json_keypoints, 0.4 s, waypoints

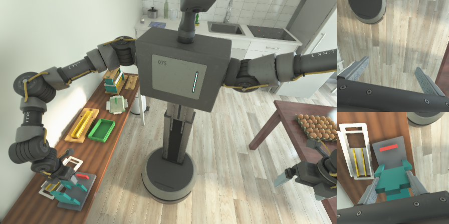R 538 -384 153, 0 0 -100, -17 99 0, 63. L 378 480 432, 0 0 -100, 0 100 0, 110. Base. Camera 668 116 936, -67 -18 -72, -31 95 5
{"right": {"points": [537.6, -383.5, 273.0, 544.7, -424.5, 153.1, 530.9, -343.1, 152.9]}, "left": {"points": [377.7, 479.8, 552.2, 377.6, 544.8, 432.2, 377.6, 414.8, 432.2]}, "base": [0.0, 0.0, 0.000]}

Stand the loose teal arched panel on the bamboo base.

{"right": {"points": [519.4, -394.5, 339.5, 525.8, -430.3, 219.6, 513.7, -358.8, 219.5]}, "left": {"points": [377.1, 479.9, 552.4, 377.2, 544.9, 432.3, 377.1, 414.9, 432.4]}, "base": [0.0, 0.0, -0.001]}
